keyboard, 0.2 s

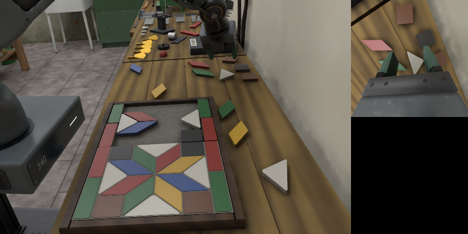R 127 304 908, 25 84 48, 94 -9 -32, 60. Camera 365, -3 50 87, 100 6 0

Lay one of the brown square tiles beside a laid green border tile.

> d16 f1 w45 i4 e1
